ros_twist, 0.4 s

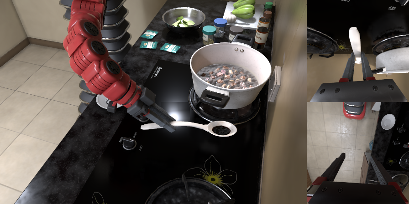R 601 117 380, 0 0 -100, 0 100 0, 80. L 553 628 103, -17 69 -71, -97 -24 0, 18. Camera 1010 768 665, -66 -27 -70, -34 94 -4

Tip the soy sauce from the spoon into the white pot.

right_twist: {linear: {x: 0.000, y: -0.001, z: 0.001}, angular: {x: 0.00, y: 0.00, z: 0.00}}
right_gripper: {position: 0.080}
left_twist: {linear: {x: 0.001, y: 0.000, z: -0.001}, angular: {x: 0.00, y: 0.00, z: 0.00}}
left_gripper: {position: 0.000}
